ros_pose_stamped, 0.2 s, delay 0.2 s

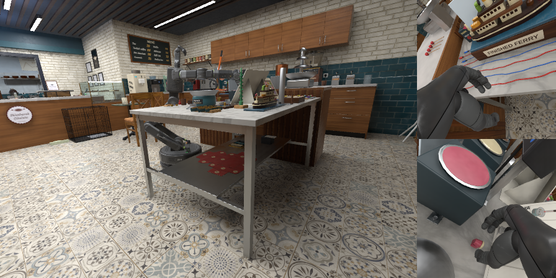R 650 -421 851, 0 0 -100, 73 68 0, 41, tips 15 19 125, 24 75 125, 6 75 125, -10 40 66, -21 39 60. L 460 230 952, 0 0 -100, -94 34 0, 48, tips 15 -15 125, 24 -78 126, 6 -78 126, -9 -40 66, -21 -39 59. Base. Camera 189 -2124 934, 7 96 -27, 100 -9 -4
right_pose: {position: {x: 0.6497, y: -0.4211, z: 0.8505}, orientation: {x: -0.400, y: -0.916, z: 0.000, w: 0.002}}
right_gripper: {position: 0.0406}
right_thumb: {thumb_x: 0.0147, thumb_y: 0.0193, thumb_z: 0.1245}
right_index: {index_x: 0.0237, index_y: 0.0748, index_z: 0.1253}
right_middle: {middle_x: 0.0062, middle_y: 0.0751, middle_z: 0.1254}
right_ring: {ring_x: -0.0100, ring_y: 0.0402, ring_z: 0.0660}
right_little: {little_x: -0.0210, little_y: 0.0387, little_z: 0.0598}
left_pose: {position: {x: 0.4601, y: 0.2303, z: 0.9524}, orientation: {x: -0.574, y: 0.819, z: -0.001, w: 0.001}}
left_gripper: {position: 0.0483}
left_thumb: {thumb_x: 0.0148, thumb_y: -0.0150, thumb_z: 0.1245}
left_index: {index_x: 0.0238, index_y: -0.0783, index_z: 0.1256}
left_middle: {middle_x: 0.0061, middle_y: -0.0782, middle_z: 0.1257}
left_ring: {ring_x: -0.0094, ring_y: -0.0402, ring_z: 0.0661}
left_little: {little_x: -0.0214, little_y: -0.0386, little_z: 0.0591}
base: {forward: 0.0000, left: 0.0000, turn_left: 0.000}

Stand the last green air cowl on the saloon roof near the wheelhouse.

right_pose: {position: {x: 0.6512, y: -0.4244, z: 0.8267}, orientation: {x: -0.400, y: -0.916, z: 0.002, w: -0.001}}
right_gripper: {position: 0.0265}
right_thumb: {thumb_x: 0.0147, thumb_y: 0.0274, thumb_z: 0.1246}
right_index: {index_x: 0.0237, index_y: 0.0673, index_z: 0.1253}
right_middle: {middle_x: 0.0061, middle_y: 0.0677, middle_z: 0.1254}
right_ring: {ring_x: -0.0100, ring_y: 0.0402, ring_z: 0.0662}
right_little: {little_x: -0.0210, little_y: 0.0388, little_z: 0.0593}
left_pose: {position: {x: 0.4603, y: 0.2301, z: 0.9522}, orientation: {x: -0.574, y: 0.819, z: -0.001, w: 0.001}}
left_thumb: {thumb_x: 0.0148, thumb_y: -0.0147, thumb_z: 0.1245}
left_ring: {ring_x: -0.0095, ring_y: -0.0403, ring_z: 0.0655}
left_little: {little_x: -0.0213, little_y: -0.0386, little_z: 0.0592}
base: {forward: 0.0000, left: 0.0001, turn_left: 0.000}
